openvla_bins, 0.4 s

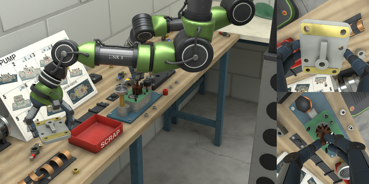R -12 -59 1513, 3 88 47, 48 40 -78, 5, tips 0 -9 146, 12 11 146, -12 17 146. L -253 107 1127, 3 89 46, -89 23 -39, 79, tips 0 48 145, 12 -48 147, -12 -47 147. Base. Camera 1578, -3 -88 -47

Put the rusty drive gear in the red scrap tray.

128 127 127 128 128 128 0 128 128 128 128 128 128 128 128 128 128 128 128 128 128 128 128 128 128 128 128 128 128 128 128 128 128 128 128
